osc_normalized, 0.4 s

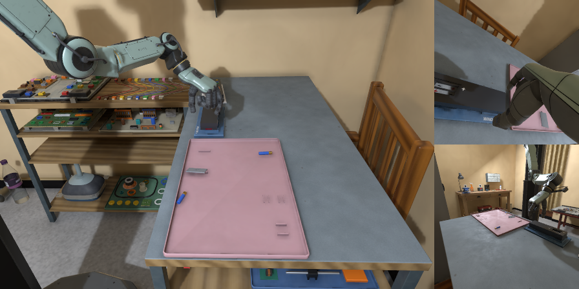R 599 332 893, 2 0 -100, 83 -56 2, 52, tips 20 4 149, 19 97 146, 8 52 90, -13 48 79. Camera 433 -659 1359, 17 84 -52, 98 -22 -3

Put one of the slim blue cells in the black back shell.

[-0.161, -0.403, -0.001, -0.001, -0.001, -0.460, 0.42, 0.007, 0.084, -0.097, 0.014, -0.043, -0.061, 0.000, 0.000, 0.000, 0.000, 0.000, 0.000]
